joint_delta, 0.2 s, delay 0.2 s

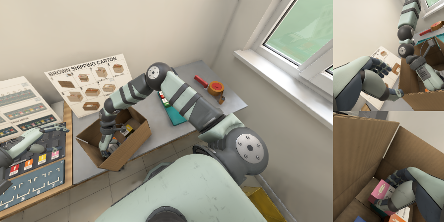R joints 100 -3 55 81 20 -42 -87, 350 117 79, -34 -12 -93, -33 95 -1, 42, tips 12 11 105, 18 65 105, 3 65 105, -10 65 102. L joints 137 88 56 128 40 -20 -75, 415 216 270, 6 -41 -91, -70 63 -34, 48, tips 12 -9 105, 17 -69 105, 4 -69 105, -10 -71 102. Torso joints 724. Base. Head -32 58. Camera 112 -34 662, 44 -28 -85, -54 -84 0

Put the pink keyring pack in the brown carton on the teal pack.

R500500500500500500500503t501498500i500503500m500502500r500502500 L500500500500500500500501t500500500i500500500m500500500r500500500 B500500500
